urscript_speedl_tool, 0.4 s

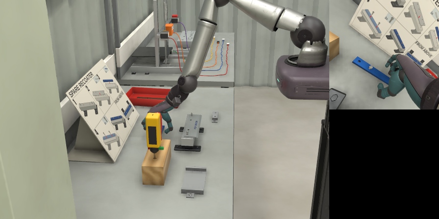R -52 727 1481, -3 100 -1, -99 -3 16, 36, tips 15 11 113, 15 82 113, 6 44 74, -10 40 66, -21 39 60. Base. Camera 752, -1 39 92, 100 3 0

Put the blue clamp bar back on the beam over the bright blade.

speedl(in_tool([-0.001, 0.000, 0.003, -0.01, -0.02, 0.00]), a=5)
rq_move(158)
set_thumb([0.000, 0.000, 0.000])
set_index([0.000, 0.000, 0.000])
set_middle([0.000, 0.000, 0.000])
set_ring([0.000, 0.000, 0.000])
set_little([0.000, 0.000, 0.000])
set_base([0.000, 0.000, 0.000])
